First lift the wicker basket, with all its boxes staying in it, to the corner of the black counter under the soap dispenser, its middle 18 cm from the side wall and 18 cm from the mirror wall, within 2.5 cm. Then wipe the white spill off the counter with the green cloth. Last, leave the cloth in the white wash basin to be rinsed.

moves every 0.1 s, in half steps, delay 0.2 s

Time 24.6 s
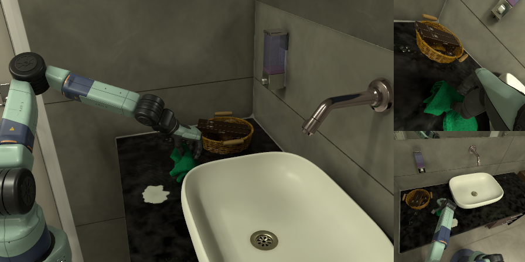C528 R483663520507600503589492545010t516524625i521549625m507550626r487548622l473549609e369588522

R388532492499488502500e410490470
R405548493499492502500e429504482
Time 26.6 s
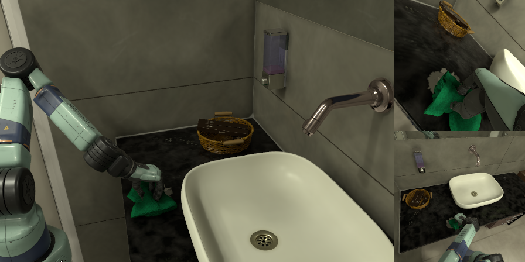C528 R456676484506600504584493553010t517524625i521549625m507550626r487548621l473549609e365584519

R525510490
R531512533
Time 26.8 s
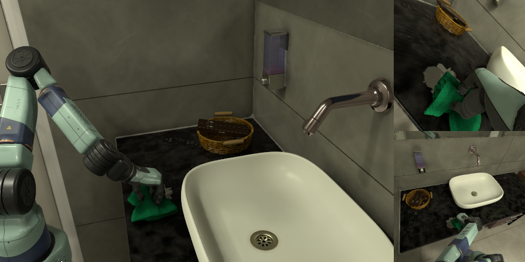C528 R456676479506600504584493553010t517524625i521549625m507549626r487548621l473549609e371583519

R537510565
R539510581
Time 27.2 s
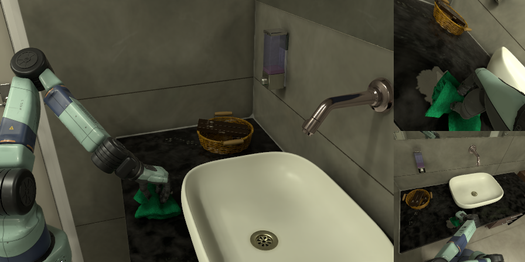C528 R462676484506600503585494553010t517524625i521549625m507549626r487547621l473549609e373585520

R494510593
R484510594
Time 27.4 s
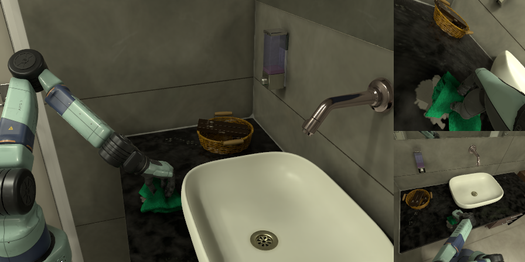C528 R464676490505600503585494553010t517524625i521549625m507549626r487547621l473549609e371586520

R478510592
R472510586
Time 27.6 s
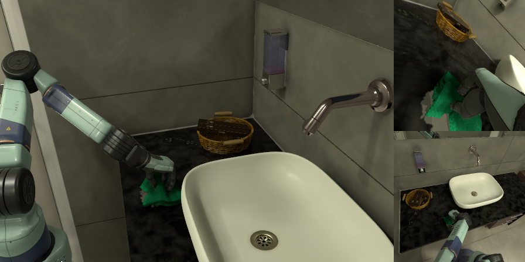C528 R464676498506600503585494553010t517524625i521549625m507549626r487547621l473549609e365586521

R459510562
R452510529
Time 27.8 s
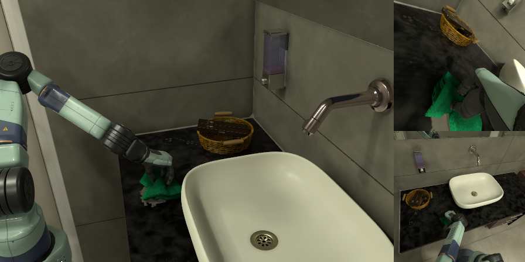C528 R462676506506600503585493553010t517524625i521549625m507549626r487547621l473549609e359587520

R464510482
R487510445
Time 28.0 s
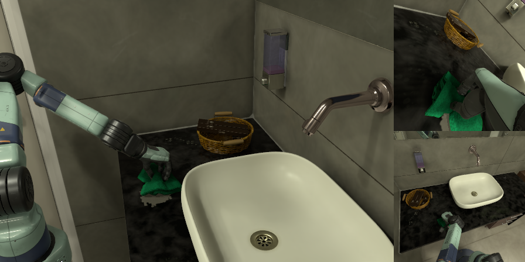C528 R459676511506600503585493553010t517524625i521549625m507549626r487548621l473549609e353587519

R507506420
R517494412501500498500
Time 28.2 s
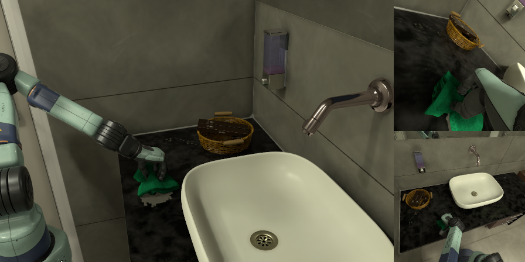C528 R456676508506600504584493553010t517524625i521549625m507549626r487548621l473549609e350586518

R519458427503500495500
R519418446505500491500e509462475
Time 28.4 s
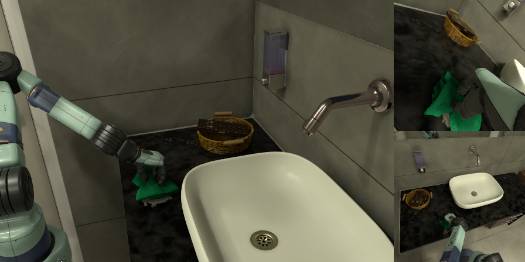C528 R456676503506600504584493553010t517524625i521549625m507549626r487548621l473549609e352586518

R516384470507500488500e475454461
R515370479508500486500e461460457
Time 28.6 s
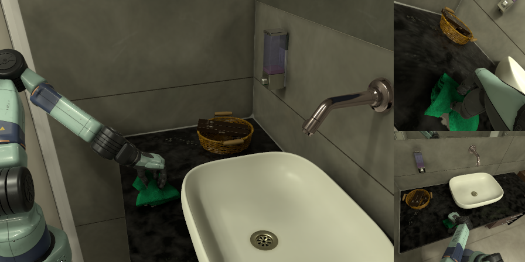C528 R458673496508600505584491553010t517524625i521550625m507550626r487548621l473549609e357584518

R519366481508498486500e466462460
R530372474509500485500e486466466
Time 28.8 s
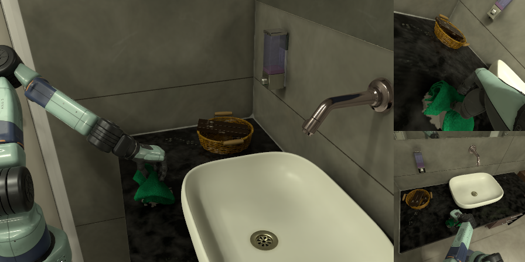C528 R460662494511599507584487553010t517525625i521550625m507550627r487548621l473549609e355580515

R550392458509500485500e527458467
R572414441511500483500e567448464
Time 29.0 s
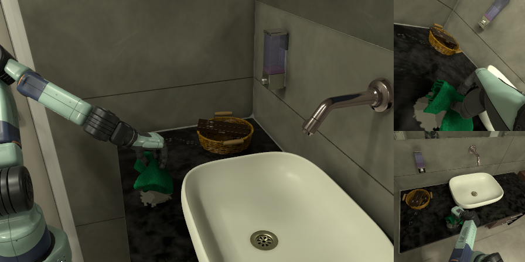C528 R461650492515598510583482553010t517525625i521550626m507550627r487548621l473549609e351577511

R590442426509500485500e605438457
R599462420509500485500e623436446
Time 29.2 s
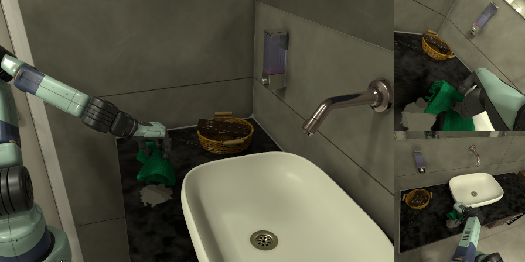C528 R466641489520597513582476552010t517525625i521550626m507550627r487548621l473549609e352574508

R598478422508500486500e626444441
R592484428508500486500e615456444
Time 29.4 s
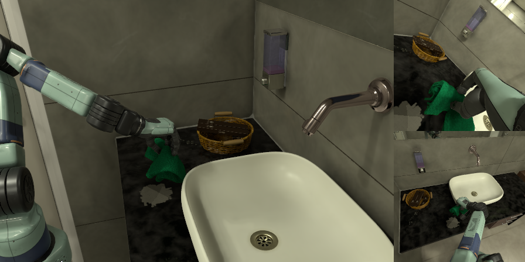C528 R474636482524596515581471551010t517525625i521550626m507550627r487548621l473549609e360569505

R572488444506500490500e589472454
R551492459505500491500e562484468
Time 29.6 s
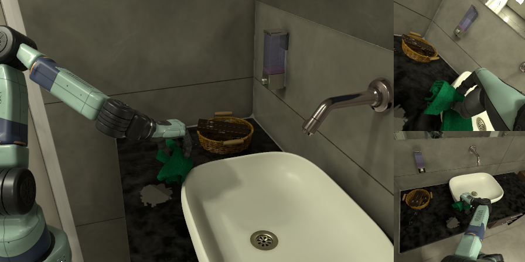C528 R483634476528594518580467551010t517525625i521550626m507550627r487548621l473549609e371563500

R527496479
hold
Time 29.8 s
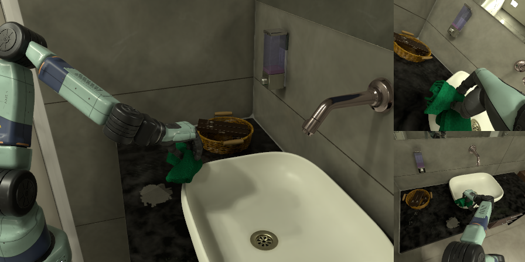C528 R489633471531593520579464550010t517525625i521550626m507550627r487548621l473549609e380560495

hold
hold
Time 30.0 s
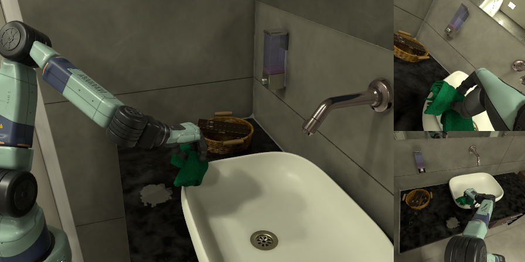C528 R492633469532593521578462550010t517525625i521550626m507550627r487548621l473549609e384559493

hold
hold
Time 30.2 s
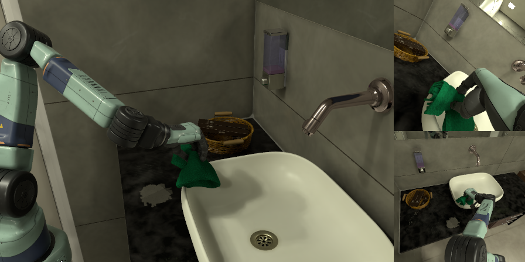C528 R492633469532592521578462550010t517526625i521550626m507550627r487548621l473549609e385559493

hold
hold
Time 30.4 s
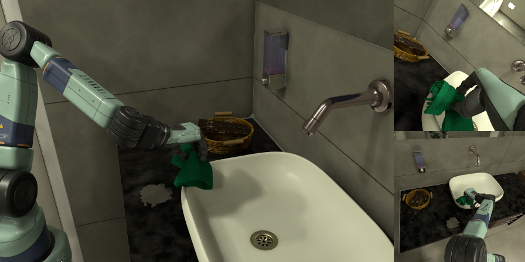C528 R492633469532592521578462550010t517526625i521550626m507550627r487548621l473549609e385560493

hold
R500500500501500498500
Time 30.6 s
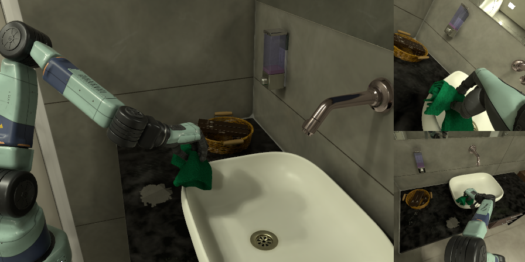C528 R492633469532592521578462550010t517526625i521550626m507550627r487548621l473549609e385560493

hold
hold
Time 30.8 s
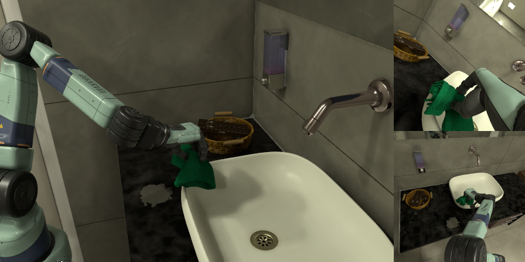C528 R492633469532592521578462550010t517526625i521550626m507550627r487548621l473549609e384560493

hold
hold
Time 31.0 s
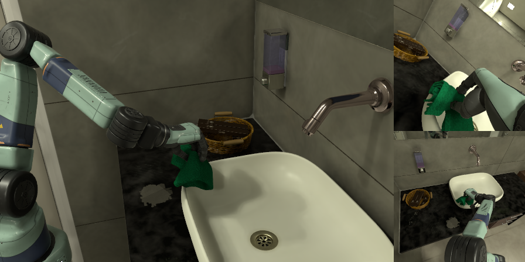C528 R492633469532592521578461550010t517526625i521550626m507550627r487548621l473549609e384559493

hold
hold
